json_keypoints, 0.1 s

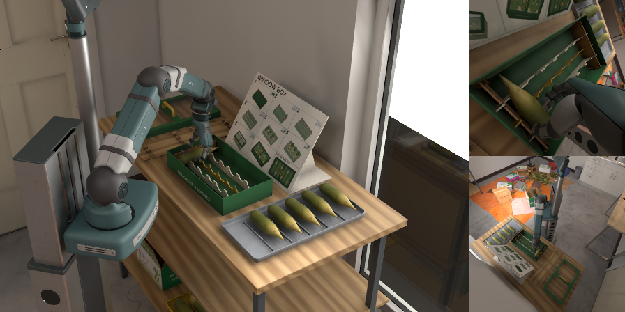R 142 556 928, -53 14 -83, 63 -60 -50, 48, tips 15 16 125, 24 78 125, 6 78 126. Base. Camera 772 -1388 2199, -20 82 -54, 97 24 0
{"arm": {"points": [205.7, 539.0, 1028.3, 120.7, 576.2, 945.0, 163.1, 535.9, 911.2], "thumb": [15.1, 15.6, 124.6], "index": [24.2, 78.0, 125.4], "middle": [6.5, 78.3, 125.7]}, "base": [0.0, 0.0, 0.000]}

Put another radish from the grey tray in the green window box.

{"arm": {"points": [217.0, 534.5, 1058.7, 130.8, 571.8, 976.8, 174.0, 532.9, 941.7], "thumb": [14.9, 15.8, 124.6], "middle": [6.0, 78.3, 125.6]}, "base": [0.2, 0.0, 0.000]}
